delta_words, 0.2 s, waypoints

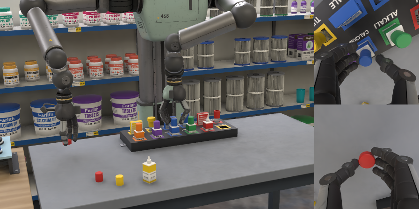R -356 547 1610, 0 100 -1, 7 1 100, 30, tips 0 -24 145, 23 18 146, 0 23 147, -23 19 146. L 57 513 1716, 0 100 0, 95 0 -30, 36, tips 0 27 145, 23 -26 147, 0 -26 147, -23 -25 146. Base. Camera 608, -1 25 97, 100 3 0

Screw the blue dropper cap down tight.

R down 1 away 1 tipaway 0 close 15t500503499i500500500m500495500r500500500 L right 0 ccw 55 close 8t500494500i500507500m500506500r500504501 B500499500
